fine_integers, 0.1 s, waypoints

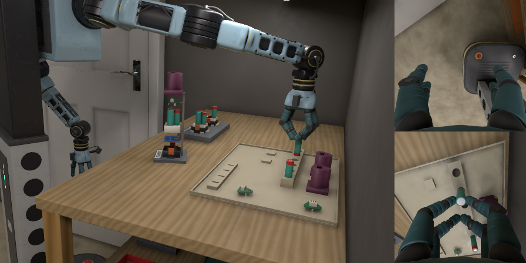R 479 -601 952, 0 0 -100, 25 -97 0, 13, tips 19 -13 130, 19 16 131, -19 6 127, -19 -7 127. L 182 248 588, 0 0 -100, 0 -100 0, 112, tips 19 66 131, 19 -66 131, -19 -66 131, -19 66 131. Base. Camera -372 -1151 1224, 63 73 -27, 77 -64 5
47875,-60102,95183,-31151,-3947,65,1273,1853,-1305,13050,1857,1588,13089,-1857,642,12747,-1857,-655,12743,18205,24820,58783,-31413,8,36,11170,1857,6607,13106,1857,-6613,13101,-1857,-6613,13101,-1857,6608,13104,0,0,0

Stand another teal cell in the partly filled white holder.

48094,-57643,100067,-30585,-7045,-59,0,1887,-334,12590,1857,-192,12404,-1857,46,12411,-1857,81,12497,18184,24903,58763,-31425,9,15,11170,1857,6611,13103,1857,-6614,13101,-1857,-6613,13101,-1857,6614,13101,16,8,5
